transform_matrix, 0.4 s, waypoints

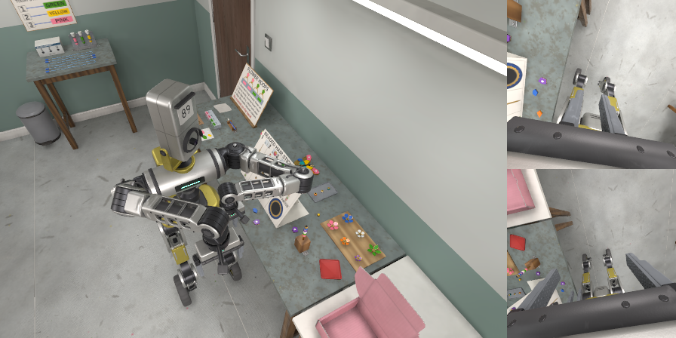R 490 -32 466, 0 0 -100, 0 -100 0, 110. L 266 91 257, 0 0 -100, 7 -100 0, 27. Base. Camera 895 -139 1296, -61 32 -73, 46 89 0
right matrix: 1.000 -0.001 -0.002 0.490 -0.001 -1.000 0.000 -0.032 -0.002 0.000 -1.000 0.466; gripper: 0.110
left matrix: 0.997 0.073 0.000 0.266 0.073 -0.997 -0.001 0.091 0.000 0.001 -1.000 0.257; gripper: 0.027
base: 0.000 0.000 0.000

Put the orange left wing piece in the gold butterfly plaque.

right matrix: 1.000 -0.001 0.001 0.489 -0.001 -1.000 0.000 -0.032 0.001 0.000 -1.000 0.466
left matrix: 0.997 0.073 0.002 0.264 0.073 -0.997 -0.001 0.091 0.002 0.001 -1.000 0.258
base: -0.105 0.000 -0.001
